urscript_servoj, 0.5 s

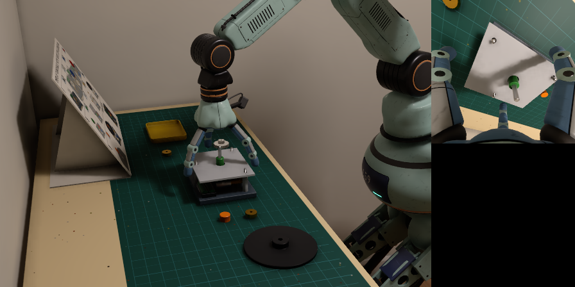R joints -14 26 85 -3 59 -74, 510 132 62, -1 -1 -100, -1 100 -1, 142, tips 0 -89 142, 77 44 143, -76 44 142. Torso joints 187. Base. Camera 779 1306 621, -20 -90 -40, -97 23 -3
servoj([-0.2523, 0.4535, 1.4848, -0.0579, 1.0360, -1.2984])
rq_move(0)
set_thumb([0.000, -0.089, 0.142])
set_index([0.077, 0.044, 0.143])
set_middle([-0.076, 0.044, 0.142])
set_torso([0.187])
set_base([0.000, 0.000, 0.0000])

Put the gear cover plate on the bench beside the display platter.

servoj([-0.2528, 0.4561, 1.4886, -0.0582, 1.0291, -1.2974])
set_thumb([0.000, -0.083, 0.146])
set_index([0.068, 0.039, 0.147])
set_middle([-0.071, 0.041, 0.147])
